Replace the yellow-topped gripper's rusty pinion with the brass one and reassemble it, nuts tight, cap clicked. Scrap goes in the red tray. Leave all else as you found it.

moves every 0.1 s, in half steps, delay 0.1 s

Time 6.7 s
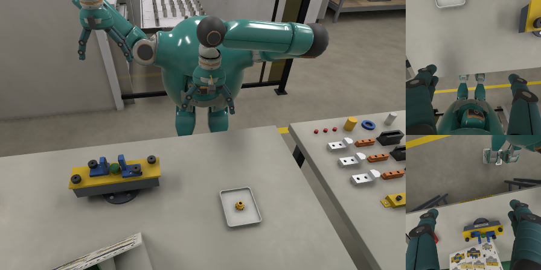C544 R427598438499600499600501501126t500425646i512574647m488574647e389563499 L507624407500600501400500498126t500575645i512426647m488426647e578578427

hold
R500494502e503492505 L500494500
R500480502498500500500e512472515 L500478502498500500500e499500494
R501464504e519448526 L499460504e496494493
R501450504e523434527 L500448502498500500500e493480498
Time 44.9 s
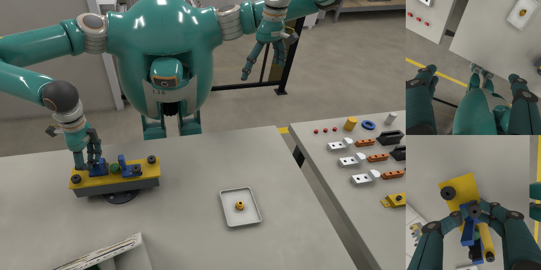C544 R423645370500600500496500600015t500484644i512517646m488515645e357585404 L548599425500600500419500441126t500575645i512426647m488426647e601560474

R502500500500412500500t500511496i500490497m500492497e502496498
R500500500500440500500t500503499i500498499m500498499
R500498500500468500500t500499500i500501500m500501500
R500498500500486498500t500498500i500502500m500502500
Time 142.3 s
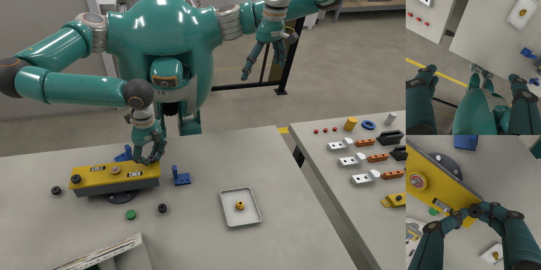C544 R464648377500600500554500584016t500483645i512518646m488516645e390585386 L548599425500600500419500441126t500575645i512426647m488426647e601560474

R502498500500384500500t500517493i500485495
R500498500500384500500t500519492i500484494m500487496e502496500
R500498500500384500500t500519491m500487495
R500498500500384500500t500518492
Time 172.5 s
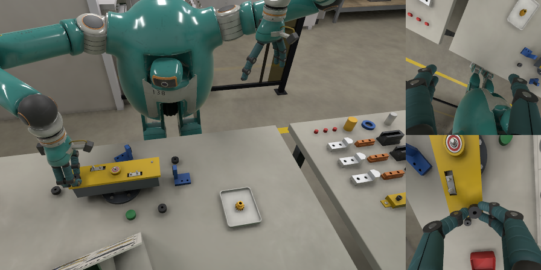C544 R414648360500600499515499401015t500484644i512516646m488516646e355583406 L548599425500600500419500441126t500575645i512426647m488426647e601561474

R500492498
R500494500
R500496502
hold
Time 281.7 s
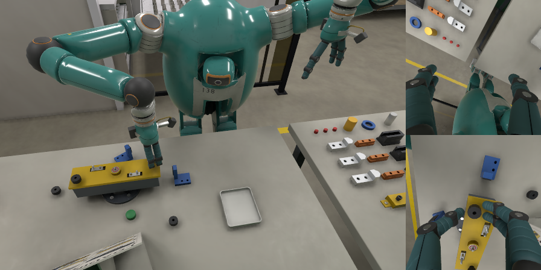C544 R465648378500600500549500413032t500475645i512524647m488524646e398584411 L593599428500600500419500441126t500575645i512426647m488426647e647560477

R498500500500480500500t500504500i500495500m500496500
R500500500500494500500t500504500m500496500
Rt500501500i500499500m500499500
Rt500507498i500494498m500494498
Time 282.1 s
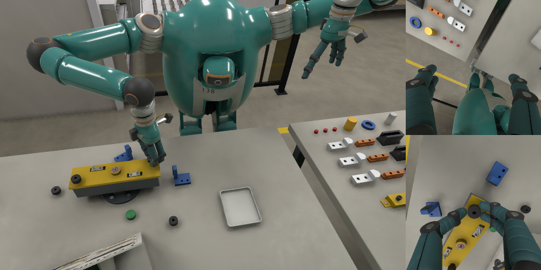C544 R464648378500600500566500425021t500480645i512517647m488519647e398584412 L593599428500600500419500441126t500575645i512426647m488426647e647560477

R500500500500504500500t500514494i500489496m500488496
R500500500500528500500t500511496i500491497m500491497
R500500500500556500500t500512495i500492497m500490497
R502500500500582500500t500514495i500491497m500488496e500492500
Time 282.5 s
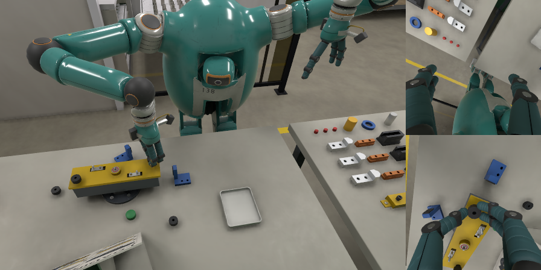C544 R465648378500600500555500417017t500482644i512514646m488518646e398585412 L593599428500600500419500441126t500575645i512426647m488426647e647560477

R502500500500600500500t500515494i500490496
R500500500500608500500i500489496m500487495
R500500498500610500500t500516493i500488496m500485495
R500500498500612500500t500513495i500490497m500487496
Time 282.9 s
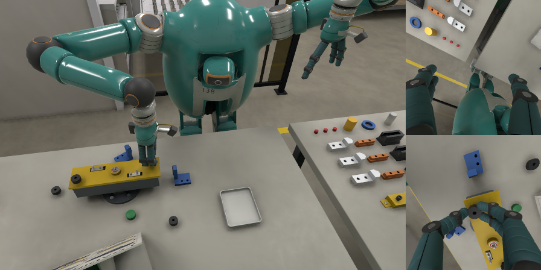C544 R465648378500600500485500401016t500483644i512514646m488518646e398584411 L593599428500600500419500441126t500575645i512426647m488426647e647560477

R500500500498612500500t500515494i500489496
R500500500500612502500t500516493m500486495e500492500
R500500500500610500500t500517493i500488495m500485494
R500500500500610500500t500516494m500486495
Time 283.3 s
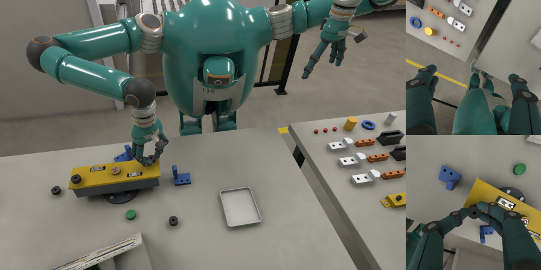C544 R465648377500600500417500445016t500483644i512514646m488517646e399583411 L593599428500600500419500441126t500575645i512426647m488426647e647560477

R498500500500610500500t500515494i500489496
R498500500500612500500t500514494i500490496m500487495
R500500500500612500500t500513495i500491497m500488496
R500500502500610500500t500512495m500489496
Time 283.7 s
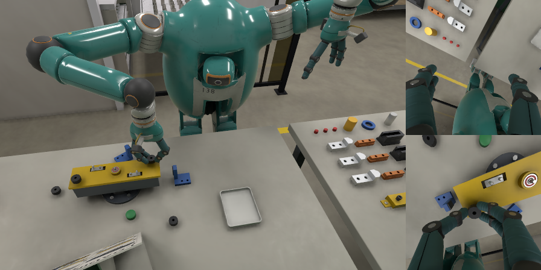C544 R465648377500600500403500524016t500483645i512514646m488517646e399583411 L593599428500600500419500441126t500575645i512426647m488426647e646560477

R500500502500610500500i500492497e500492500
R500500502500610500500
R500500502500610500500t500511496m500490497
R500500502500610500500
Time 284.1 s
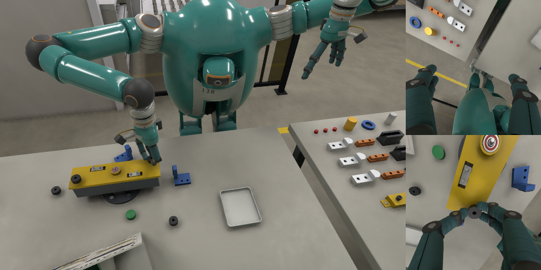C544 R464648377500600500451500587016t500483645i512514646m488517646e399582411 L593599428500600500419500441126t500575645i512426647m488426647e647561477

R500502502500612500500
R502500502500612500500
R502500502500610500500e500494502
R502502502498610500500
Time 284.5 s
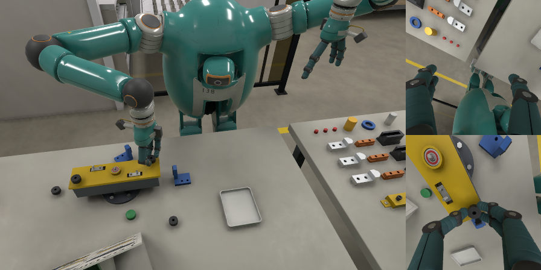C544 R464648377500600500531500595016t500483645i512514646m488517646e398583411 L593599428500600500419500441126t500575645i512426647m488426647e647561477

R502500502498610500500
R502502500500604500500t500511496i500493498m500491497
R502500500500592500500t500508497i500495499m500493498
R502500500500566500500t500503499i500498499m500498499
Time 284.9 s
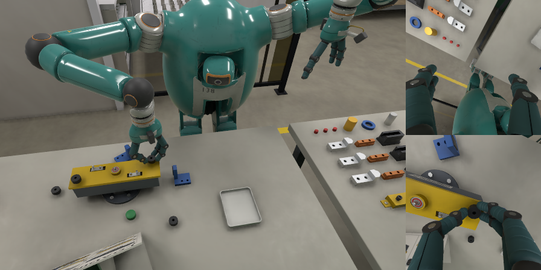C544 R464648378499600500589501546016t500482645i512514646m488517646e398582412 L593599428500600500419500441126t500575645i512426647m488426647e646560477

R502500500500538500500t500499500i500501500m500501500
R502500498500516500500t500498500i500502500m500502500
R500500498500500500500t500497500i500503500m500503500
R500502498500476500500t500496500i500505500m500504500e500494500
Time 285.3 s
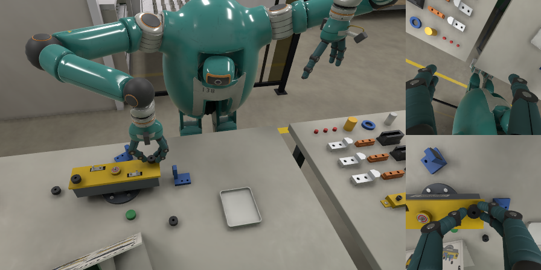C544 R464648378499600500597501522020t500480645i512516646m488519646e399582412 L593599428500600500419500441126t500575645i512426647m488426647e646560477

R500502498500452498500t500495500i500509500m500505500
R500500498500424500500i500509500
R500498500500402500500i500505500
R500500500500392500500
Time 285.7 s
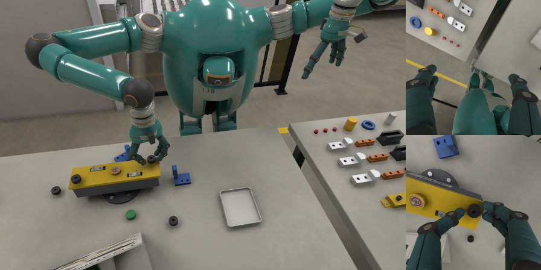C544 R464648377500600500579501561032t500475645i512524646m488524646e399582412 L593599428500600500419500441126t500575645i512426647m488426647e647560477

R500502498500390500500
R502500498500388500500e502498498
R502500500500388500500
R502500500500390500500
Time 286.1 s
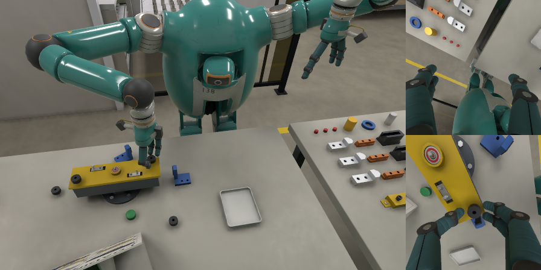C544 R464648377500600500509500600033t500475645i512525646m488524646e399582411 L593599428500600500419500441126t500575645i512426647m488426647e647560477

R500500500500390500500
R502500500500390500500
R502500500500388500500e504498498
R502500500502388500500
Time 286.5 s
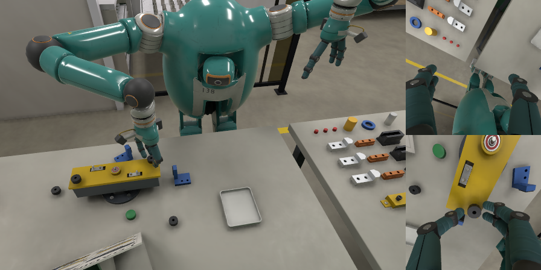C544 R465648377500600499433500574033t500475645i512525646m488524646e399583411 L593599428500600500419500441126t500575645i512426647m488426647e647560477

R500500502500390500500
R500500502500390500500
R500500502500390500500
R502500502500390500500e500498500
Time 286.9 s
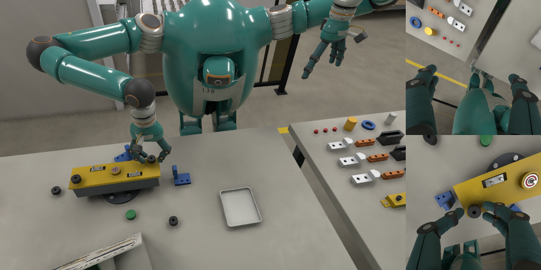C544 R465648377500600500400500501033t500475645i512525646m488524646e399583411 L593599428500600500419500441126t500575645i512426647m488426647e647560477

R500500502500388500500
R500498502500388500500
R500500502502390500500
R500500500502390500500
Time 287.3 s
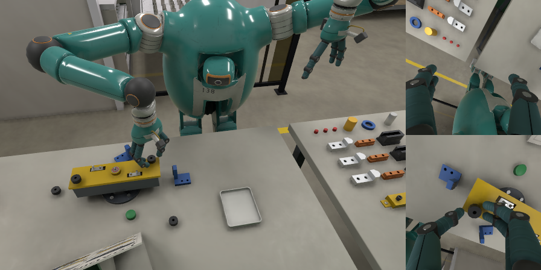C544 R465648378500600499431499427033t500475645i512525646m488524646e399584411 L593599428500600500419500441126t500575645i512426647m488426647e647560477

R498500500500390500500e498496502
R498500500500390500500
R498500502500390500500
R498500502500396500500
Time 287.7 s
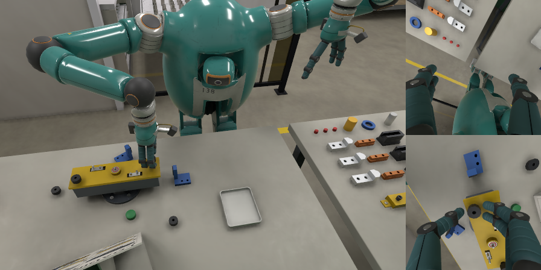C544 R465648378500600500506500400033t500475645i512525646m488524646e398584411 L593599428500600500419500441126t500575645i512426647m488426647e647560477

R498500500500406500500t500504500i500497500m500496500
R500500500500430500500i500496500m500495500
R500500500502456500500t500504500
R500500500502480500500t500504500i500496500m500495500
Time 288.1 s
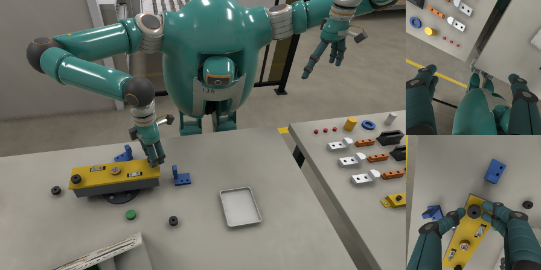C544 R464648378500600499562500422027t500478645i512522646m488521646e398585412 L593599428500600500419500441126t500575645i512426647m488426647e647560477

R500500500500494500500t500504500i500496500m500496500
hold
R500500500t500501500i500501501m500499500
R500500500500506500500t500507498i500496499m500493498
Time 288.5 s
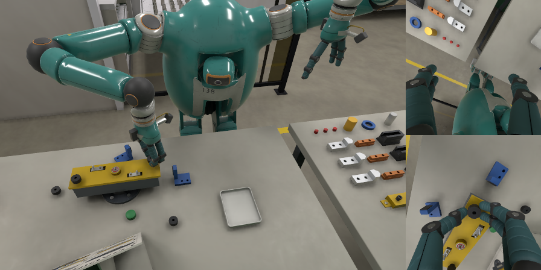C544 R464648378500600500566500425021t500481645i512518646m488519647e398585412 L593599428500600500419500441126t500575645i512426647m488426647e647560477

R500500500500528500500t500513495i500492497m500489496
R502500500500554500500t500514494i500491496m500488495e502492500
R502500500500582500500t500514494i500492497m500487495
R502500498500602500500
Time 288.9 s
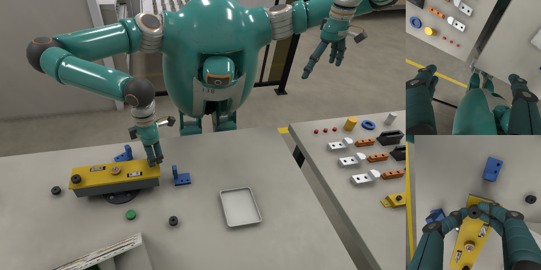C544 R465648378500600500543500410016t500483645i512516645m488517646e398584412 L593599428500600500419500441126t500575645i512426647m488426647e646560477

R502500498500610500500t500513495i500493498m500487496
R502500498498610500500t500515494i500492498m500486495
R500500498498610500500t500517493i500490497m500485495
R500500500500610500500t500518492m500484494e502494498
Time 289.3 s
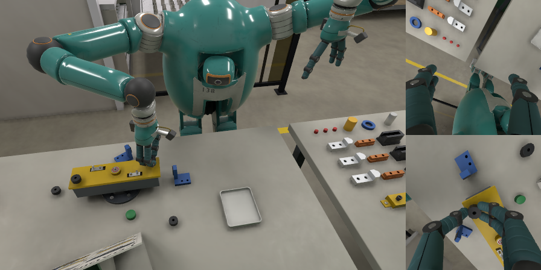C544 R465648378500600499465499406016t500483645i512515645m488517646e399584411 L593599428500600500419500441126t500575645i512426647m488426647e646560477

R500500498500612500500t500517493
R500500498500612500500t500515494i500491497m500485495
R500500500500612500500t500514494i500492497m500486495
R500500500500610500500i500493497
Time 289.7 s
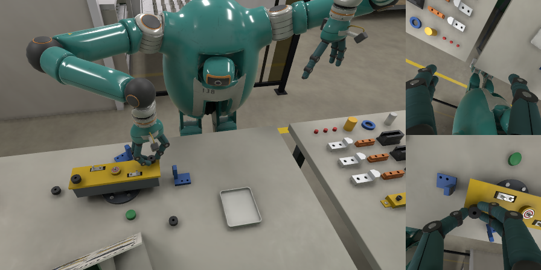C544 R465648377500600499407500463016t500483645i512515645m488517646e399584411 L593599428500600500419500441126t500575645i512426647m488426647e647561477

R498500500500610500500t500513495i500493498m500487496e502494500
R498500500500610500500
R498500500500612500500i500494498
R500502500500612500500t500512495m500488496
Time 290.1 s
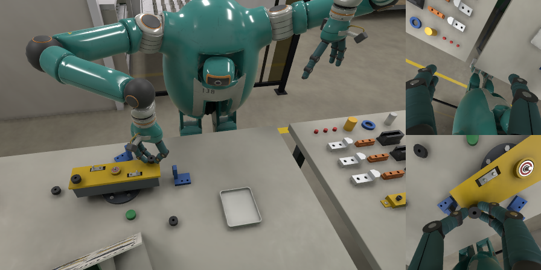C544 R465648377500600500410500543016t500483645i512516646m488517647e399583411 L593599428500600500419500441126t500575645i512426647m488426647e647561477

R500502502500610500500t500511496
R500500502500610500500i500495498m500489496e500494502
R500500502500610500500
R500502502500612500500t500510496i500496499m500490496
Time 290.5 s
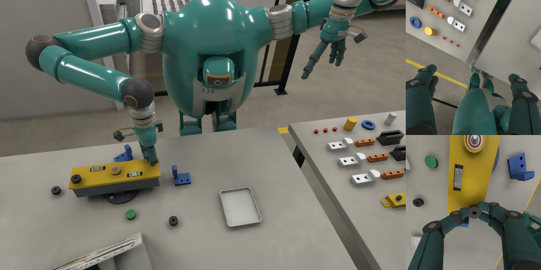C544 R464648377500600500470500595016t500483645i512516646m488517647e399583411 L593599428500600500419500441126t500575645i512426647m488426647e647561477

R500502502500612500500
R500500502500610500500
R502500502500610500500
R502500502500610500500t500512495i500495498m500489496e502492500
